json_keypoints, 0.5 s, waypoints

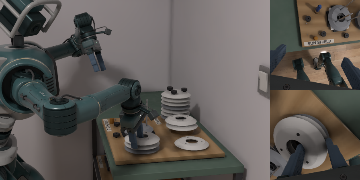R 405 -279 65, 20 25 -95, -59 -74 -32, 43. L 344 110 240, 28 -29 -92, -38 -91 17, 110. Base. Camera 77 -1545 582, 24 94 -25, 97 -24 0
{"right": {"points": [381.6, -309.2, 178.4, 423.7, -255.8, 74.8, 386.9, -302.2, 54.7]}, "left": {"points": [310.4, 144.9, 349.8, 319.1, 51.1, 251.0, 368.3, 169.3, 228.7]}, "base": [0.0, 0.0, 0.000]}

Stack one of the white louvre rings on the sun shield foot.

{"right": {"points": [380.7, -300.1, 265.5, 420.5, -254.3, 159.2, 391.1, -288.5, 144.1]}, "left": {"points": [310.6, 144.9, 350.0, 319.2, 51.2, 251.1, 368.4, 169.4, 228.8]}, "base": [0.0, 0.1, 0.000]}
